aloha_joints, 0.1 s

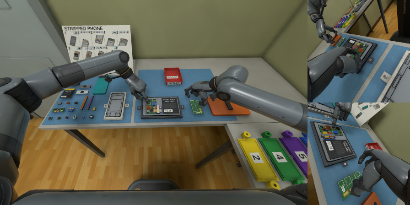R joints 27 79 -37 127 68 -53 18, 517 -217 863, -6 -1 -100, 81 58 -5, 33, tips 18 12 110, 27 80 111, 6 44 75, -13 40 66. L joints 68 50 -68 88 114 -71 -70, 558 84 839, 2 3 -100, 38 92 4, 0, tips 35 -77 95, 30 -114 119, 6 -40 65, -13 -38 59. Torso joints 588. Base. Head 0 52. Camera 124 0 1337, 62 0 -78, -1 -100 0
[1.184, 0.877, -1.181, 1.531, 1.998, -1.232, -1.217, 0.00, 0.035, -0.077, 0.095, 0.030, -0.114, 0.119, 0.006, -0.040, 0.065, -0.013, -0.038, 0.059, 0.463, 1.377, -0.652, 2.209, 1.182, -0.917, 0.321, 0.34, 0.018, 0.012, 0.110, 0.027, 0.080, 0.111, 0.006, 0.044, 0.075, -0.013, 0.040, 0.066, 0.588, 0.000, 0.000, 0.000, -0.005, 0.900]

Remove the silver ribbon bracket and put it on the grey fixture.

[1.187, 0.874, -1.199, 1.542, 1.971, -1.221, -1.200, 0.00, 0.036, -0.077, 0.095, 0.029, -0.109, 0.121, 0.006, -0.040, 0.065, -0.013, -0.038, 0.060, 0.483, 1.261, -0.720, 2.281, 0.886, -1.040, 0.670, 0.35, 0.017, 0.012, 0.110, 0.027, 0.080, 0.112, 0.006, 0.044, 0.075, -0.013, 0.040, 0.066, 0.588, 0.000, 0.000, -0.001, -0.006, 0.897]
